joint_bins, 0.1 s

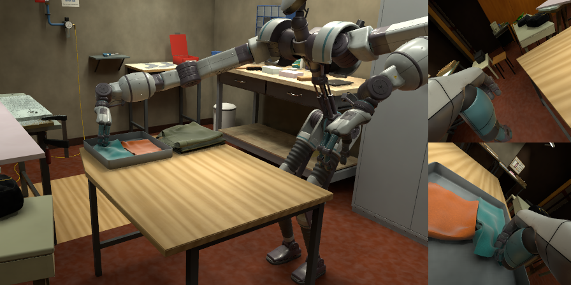R joints 90 36 -52 34 107 -69 -91, 926 -422 761, 17 9 -98, 35 92 15, 0, tips 23 52 150, 30 73 154, 6 70 153. L joints 60 111 -56 120 63 -24 45, 542 606 935, 10 1 -100, -99 -10 -10, 80, tips 21 -8 153, 30 -108 155, 5 -108 155. Torso joints 420. Base. Camera 1519 1389 1372, -53 -79 -31, -83 55 3

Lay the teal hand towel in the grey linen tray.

129 129 127 132 125 128 129 0 128 128 128 128 128 128 128 128 128 128 128 128 128 128 128 128 171 128 128 128 128 128 128 128 128 128 128 128 128 128
